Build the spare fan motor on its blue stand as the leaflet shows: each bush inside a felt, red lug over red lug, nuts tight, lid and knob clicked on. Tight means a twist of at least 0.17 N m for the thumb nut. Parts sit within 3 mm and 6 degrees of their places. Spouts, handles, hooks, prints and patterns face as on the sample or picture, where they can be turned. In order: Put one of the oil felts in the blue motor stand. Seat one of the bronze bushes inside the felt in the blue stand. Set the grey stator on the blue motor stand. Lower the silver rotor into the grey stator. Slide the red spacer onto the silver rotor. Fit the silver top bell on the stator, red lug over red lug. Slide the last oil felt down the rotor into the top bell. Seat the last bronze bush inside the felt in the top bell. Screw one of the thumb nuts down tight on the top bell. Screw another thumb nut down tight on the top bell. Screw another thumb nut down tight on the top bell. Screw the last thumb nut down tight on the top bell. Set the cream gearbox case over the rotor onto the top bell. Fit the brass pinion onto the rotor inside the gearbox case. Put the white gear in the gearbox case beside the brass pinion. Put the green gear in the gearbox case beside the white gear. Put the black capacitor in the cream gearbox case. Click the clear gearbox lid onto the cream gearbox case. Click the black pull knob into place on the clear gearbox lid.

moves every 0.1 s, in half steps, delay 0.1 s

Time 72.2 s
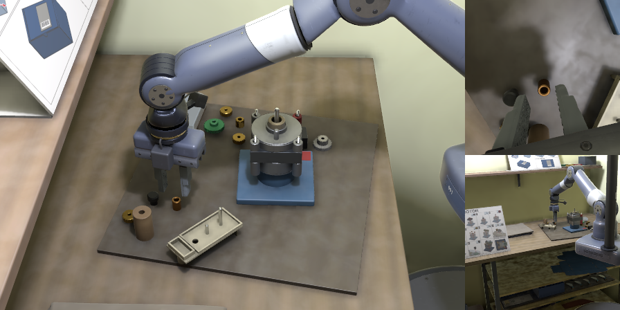C541 R472725485501600501596499471032e546625487

hold
hold
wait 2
R504496500
hold
hold
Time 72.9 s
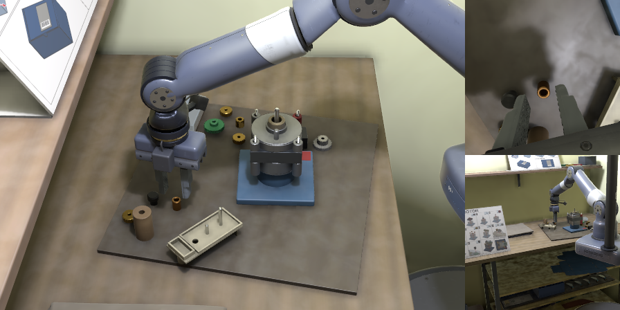C541 R473725485501600501596499471032e546625487

hold
R500506500
R502514500
R502520500
R502522500
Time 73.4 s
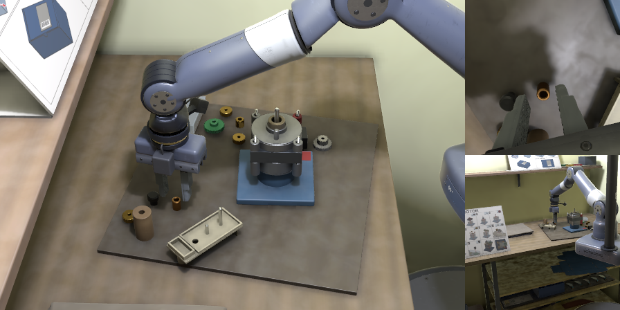C541 R473728485501600501596499471032e545625486

R502520500
R502516500
hold
hold
R500498500498500502468
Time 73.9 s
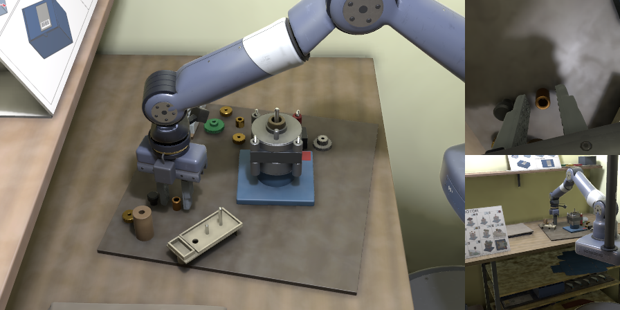C541 R473732485501600501596499471032e544628486

hold
R502498502500500500500
hold
hold
hold
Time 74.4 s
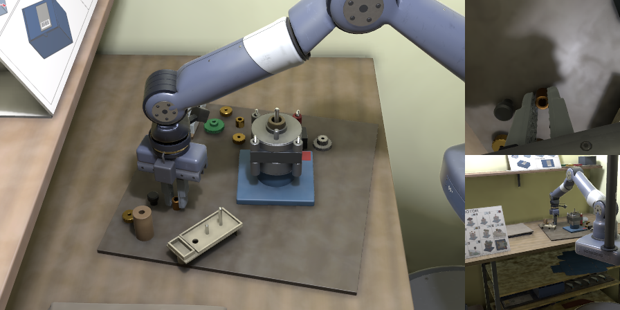C541 R473732485501600500596499471015e544628487

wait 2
R502482500
R508464501
R527442510500504500500
R550428520500510500500
R566416527500512500500
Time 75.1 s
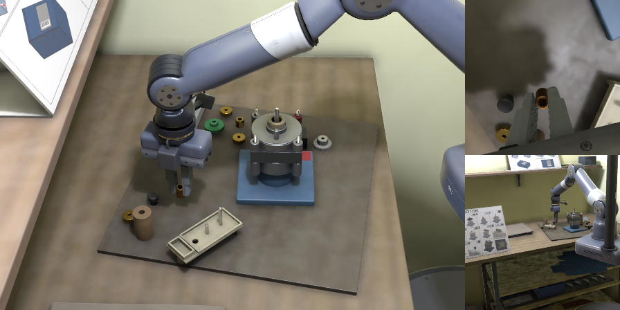C541 R476723486500600501595500469015e547622487

R577416530500514498500
R583414533500516498500
R585416533500516498500
R587418533500514498500
R585422535500514500500
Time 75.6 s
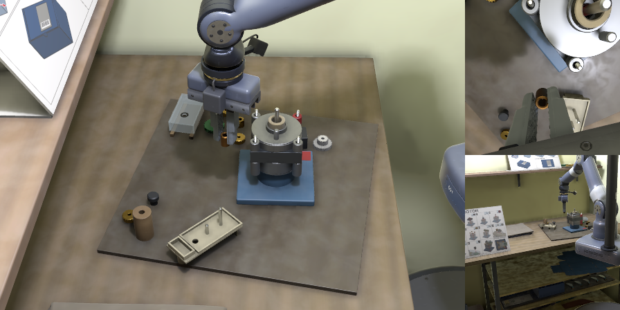C541 R497700494501600500590500456015e568600491

R577438532500514500500
R569454528500514498500
R550474520502510498500
R535488513502506498500
R517498507
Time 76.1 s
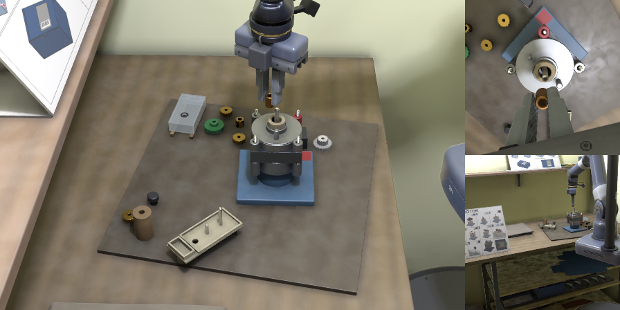C541 R515687502500600501584500446015e588589493

hold
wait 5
R500500500
hold
hold
hold
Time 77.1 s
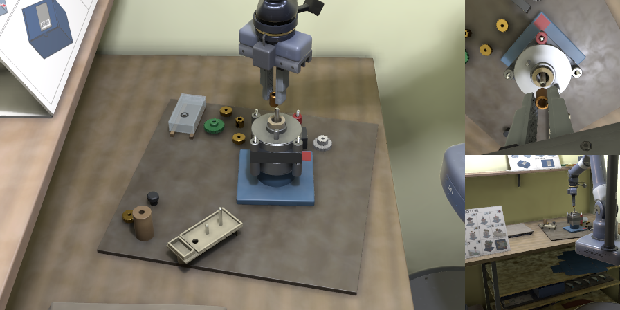C541 R516687502501600501584499446015e589588493

R504500502
R506502505
R509502507
R508504505
R504506502
R502508500
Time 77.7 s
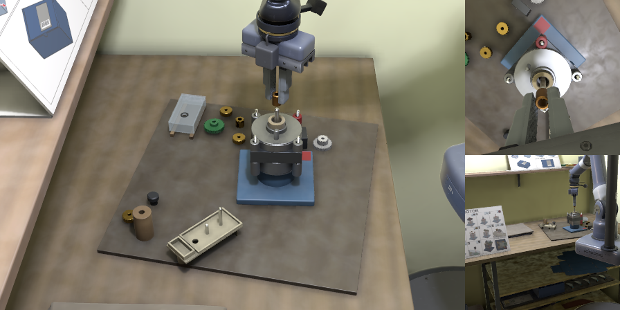C541 R517688503501600501584499446015e590588493

R500508500
R500510500500500502500
R500510500
R502510500
R502510502
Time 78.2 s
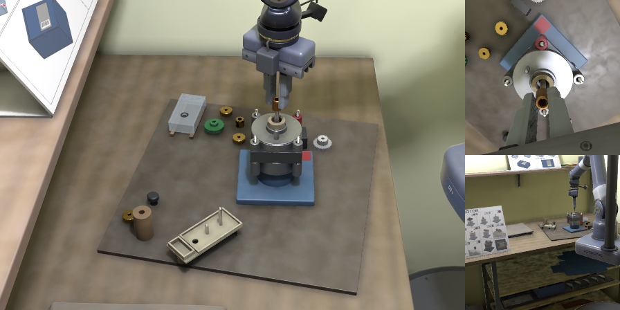C541 R517691503500600501584500446015e589588493

R500510502
R500510500
R500510500
R500510500
R500510500
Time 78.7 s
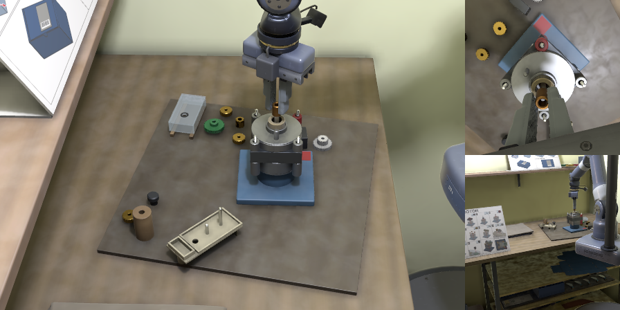C541 R517694503500600501584500446015e587589493

R502510500
R502510500
R500510500
R500510500
R500510500
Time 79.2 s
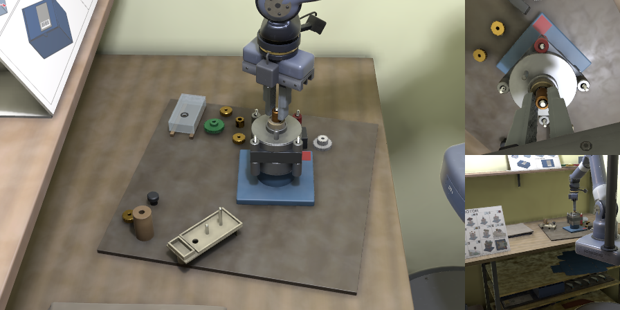C541 R517697503500600501584500446015e586590493

R502510502
R502510502
R500510500
R500510500
R500508500
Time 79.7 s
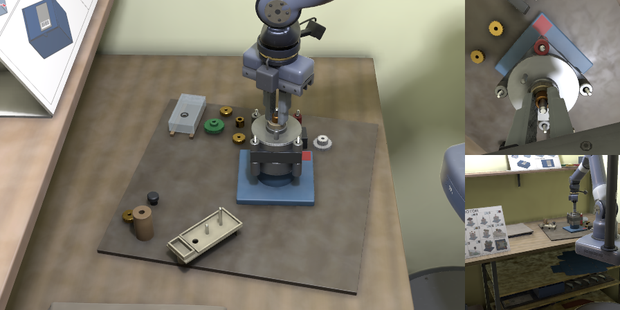C541 R517699503500600501584500446015e585590494

hold
hold
R500504500
R500500500500500500510
hold
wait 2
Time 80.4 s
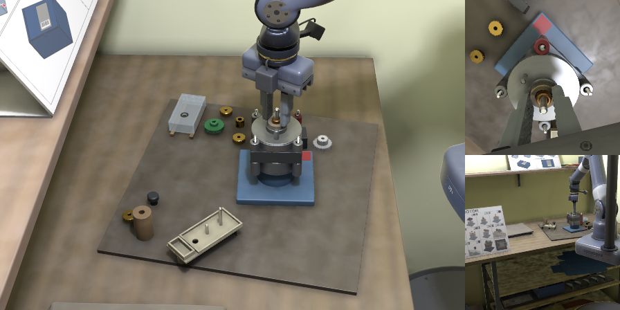C541 R517700503501600501584500446025e584590494

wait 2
R502484500
R502466502
R500456506500496500500
R501458514500490500516
R501476534500474500500
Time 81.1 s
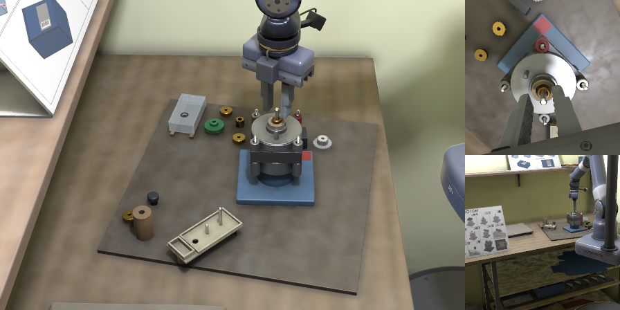C541 R517693504501600501585500448025e589589494

R501498556500458500500
R500520576500444500500
R501534584500436500500
R503538580500440500500
R502542570500448500500
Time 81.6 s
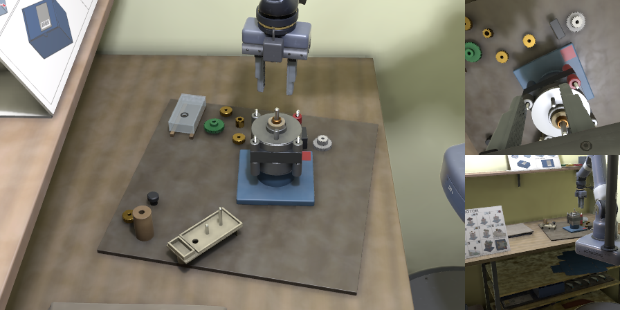C541 R517695519501600500599499486041e586590499

R500558546502464500500
R498576524502482502500
R501586508
R502582502500498500500
R500562500
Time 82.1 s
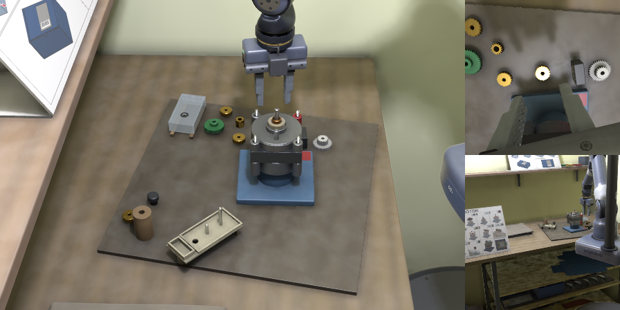C541 R517712530501600500599499514041e576597507

R500538500
R502518500
hold
hold
hold
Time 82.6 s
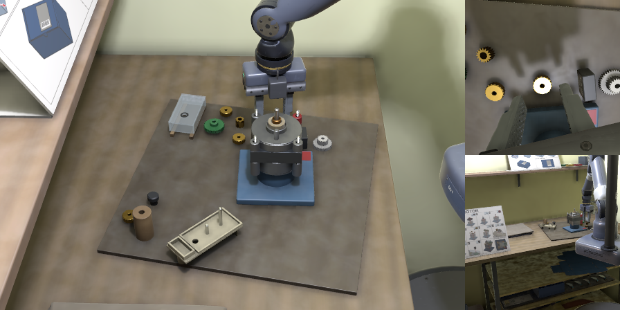C541 R517722530501600500599499515041e571601509

hold
R500512498
R500524498
R502538500
R502546500
R502538500
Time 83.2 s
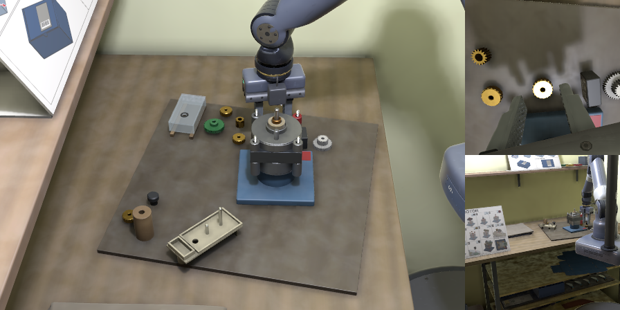C541 R517727530501600500599499515041e568604510

R500526500
R500512500
hold
hold
R502500500500500500460
hold
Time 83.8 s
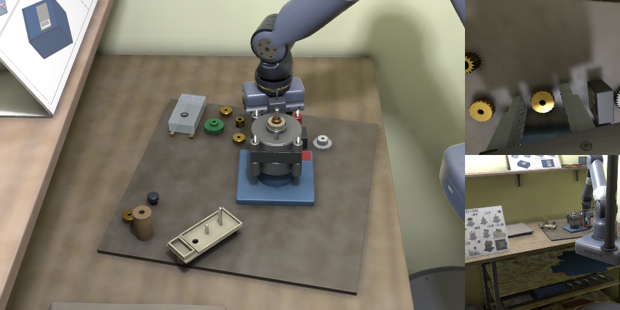C541 R517734530501600500599499515041e564607512

hold
hold
hold
hold
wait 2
R500482500
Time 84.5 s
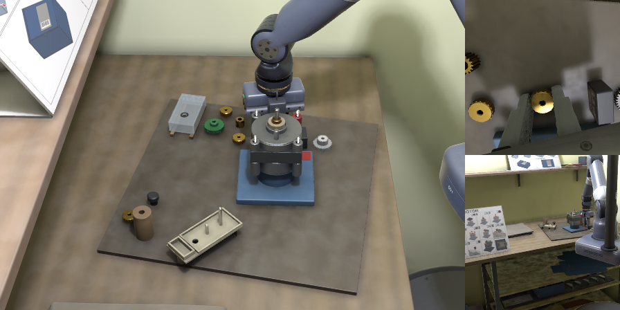C541 R517734530501600500599499515024e564607512

R502464500
R502442498
R504428496500496500500
R509418485500482500500
R516418475500468500500
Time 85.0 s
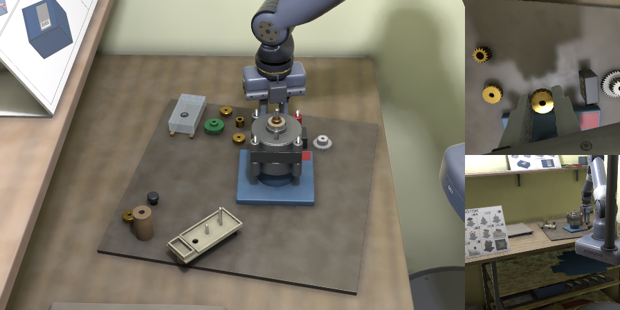C541 R517722530501600500599499516024e571601509

R521412464500458500500
R523412460500452500500
R526422454500444500500
R528444452500440500500
R526472454500442498500
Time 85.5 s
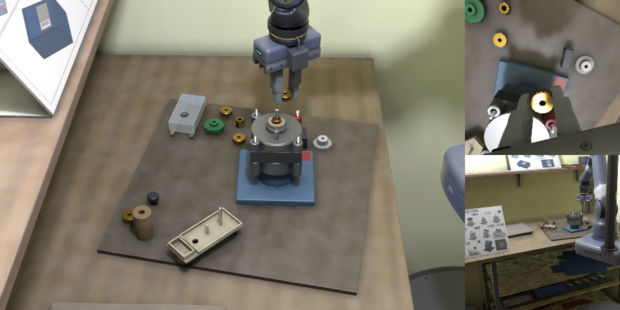C541 R522700520500600501584499554024e587590500

R523494460500450498500
R516506471498462500500
R511508483498476500500
R505504492
R502500498500498500500
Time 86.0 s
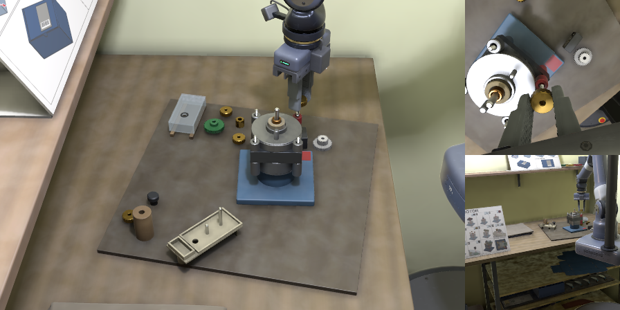C541 R528697511501600500555499583024e593587495

R502500500
hold
R500500500
R496500504
R495502508
R497504508
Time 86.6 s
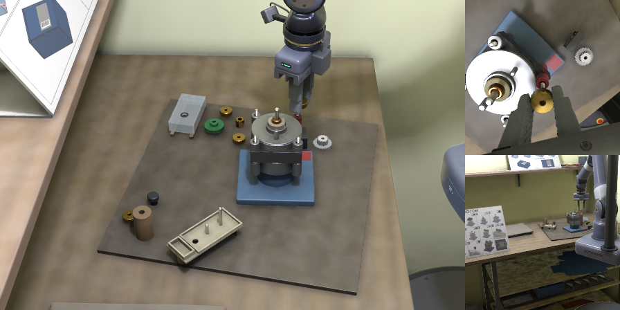C541 R528697511501600500554499584024e593587495

R500504502
R500506500
R500508500
R502510500
R502510500
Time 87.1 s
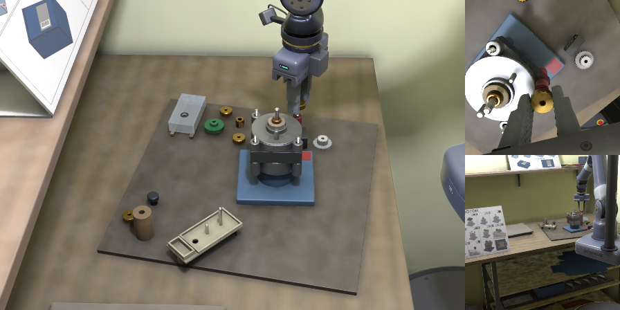C541 R527699512501600500554499584024e591588496

R500508500
R500508500
R502510500
R502510500
hold
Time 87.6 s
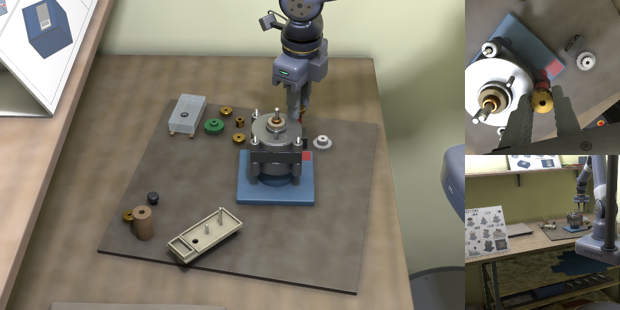C541 R527702512501600500554499584024e590588496

hold
R502502502500546500500
R502502502500592500500
R502502502500608500500
R502502502500612500500
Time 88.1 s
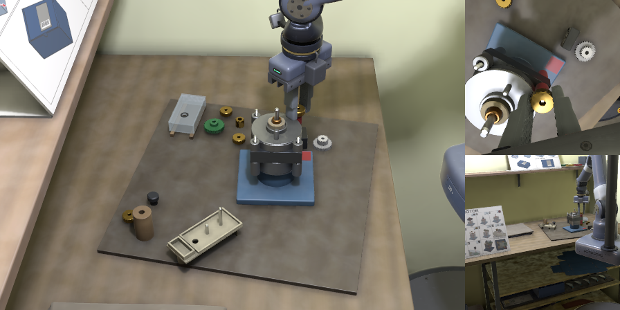C541 R527703512501600500579499562024e590588497

R502502502500612500500
R502502502500612500500
R502502502500614500500
R502502502500612500500
R502502502500610500500
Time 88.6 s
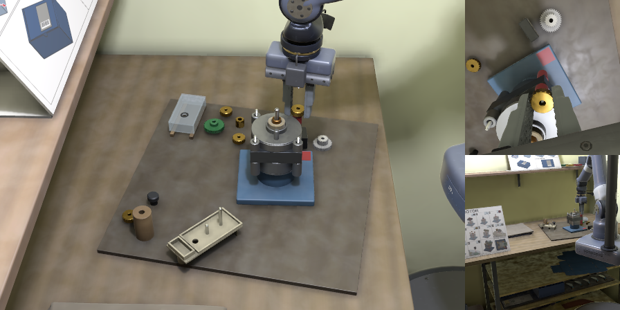C541 R527703512501600500593500463024e589588497

R502502502500612500500
R502502502500614500500
R502502502500612500500
R502504502500612500500
R502504502500612500500
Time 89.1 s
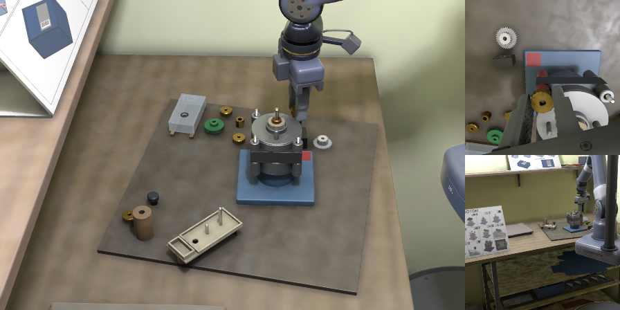C541 R527703512501600500515500401024e589588497

R502504502500612500500
R502504502500612500500
R502504502500612500500
R502504502500610500500
R502504502500612500500
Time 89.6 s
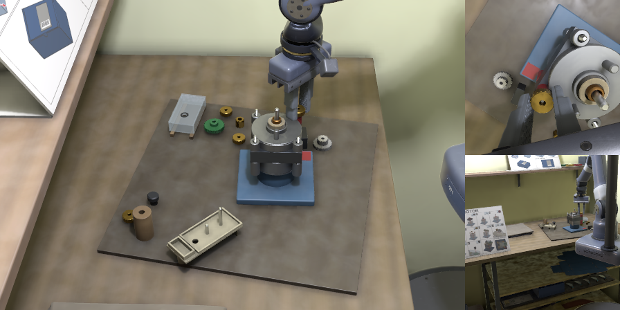C541 R527703512501600500422501437024e589588497

R502504502500612500500
R502504502500612500500
R502504502500612500500
R502504502500614500500
R502504502500612500500
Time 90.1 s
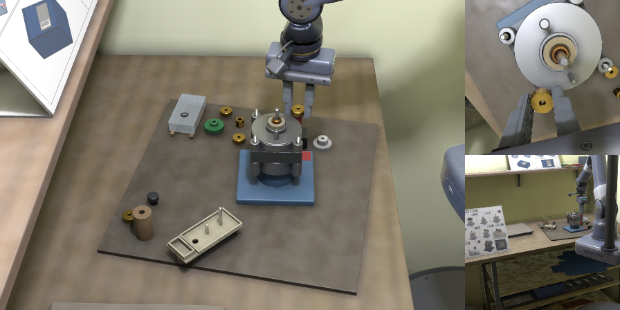C541 R527703512501600500406501535024e589589497

R502504502500612500500
R502504502500608500500
R502504502500580500500
R502504502500550500510
R502504502500524500508
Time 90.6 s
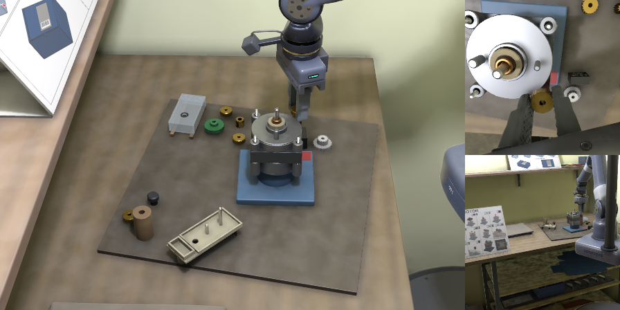C541 R527703512501600500473500596024e589589497

R500502500
hold
R500498500502492500500
R500498500502454500500
R500498500500414500500
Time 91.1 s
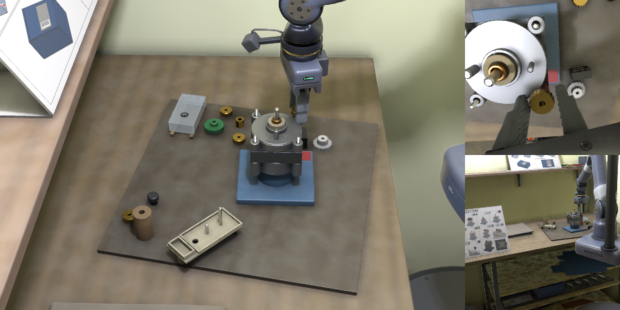C541 R527703512501600501481499598032e589589497

R502498502498394500500
R502496502500392500500
R500496500500390500500
R500498498500390500500
R500498500500390500500
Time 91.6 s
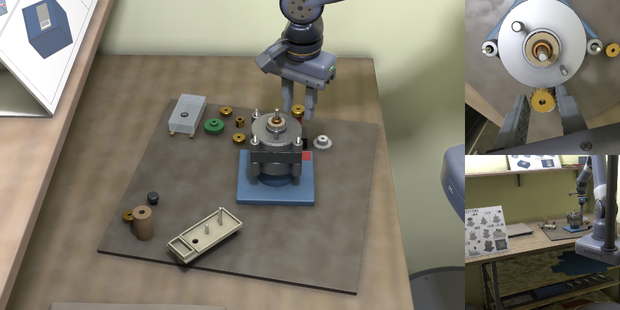C541 R527703512501600501410500544032e590588496

R502498500500390500500
R502500500500390500500
R500500500500390500500
R500500502500390498500
R500500502500390498500
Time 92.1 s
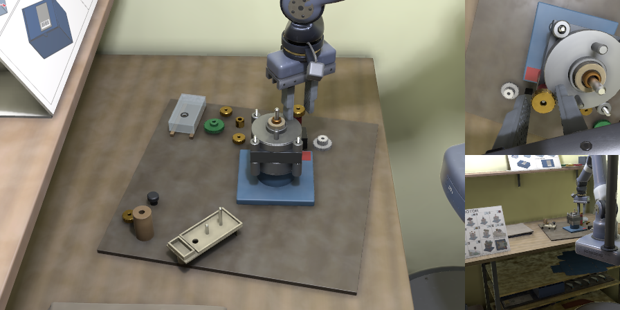C541 R527703512500600501417501445032e590588496

R500500500500390500500
R502498500500390500500
R502498500500390500500
R500500500500390500500
R500500500500388500500
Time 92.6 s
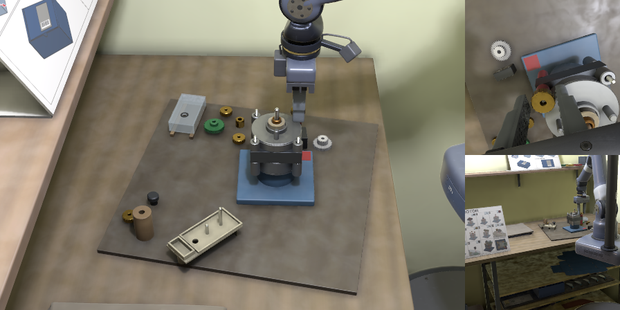C541 R527702512501600501504501400032e590588496

R502500500500390500500
R502498500500390500500
R500498500500390500500
R500500500500390500500
R502500500500390500500
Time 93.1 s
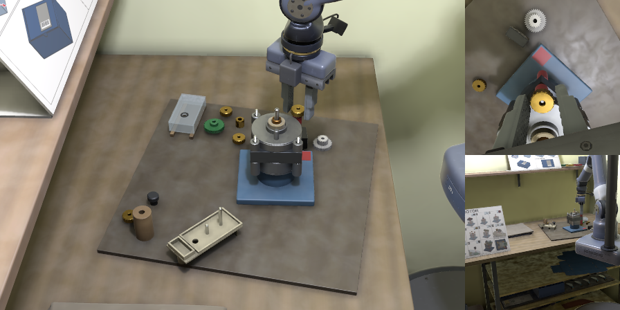C541 R527702512501600500589500454032e590588497

R502500500500388500500
R500500500500396500500
R500500500500424500500
R500498500500454500500
R502498502500478500500
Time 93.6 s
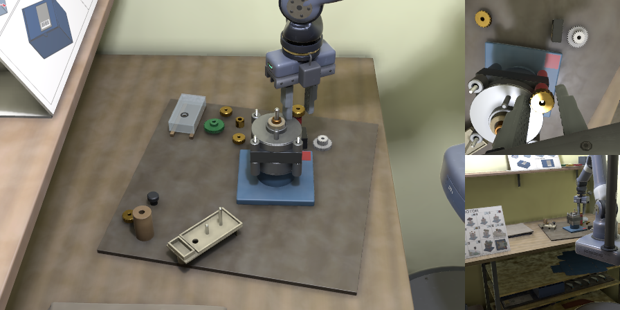C541 R527703512501600500590499543032e589588497

hold
hold
R500500500500500500468
hold
hold
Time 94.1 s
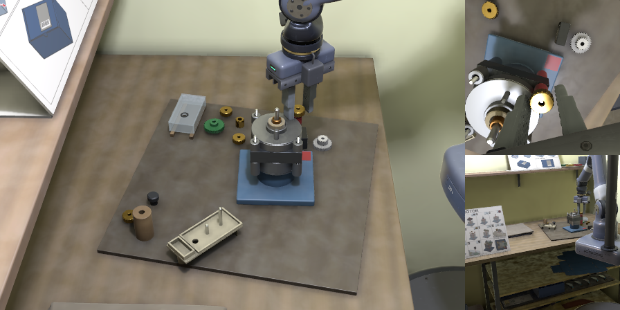C541 R527703512501600500585499552026e589588497

hold
hold
hold
R502500500500546500500
R502500500500594500500
R502500500500610500500
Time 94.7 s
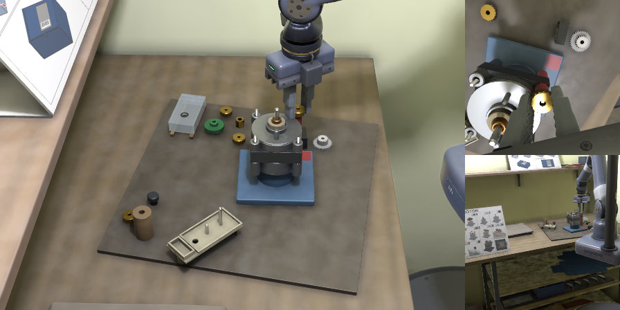C541 R527703512501600500591499541022e589588497

R502500500500610500500
R502500500500610500500
R502500500500610500500
R502500500500612500500
R502500500500612500500
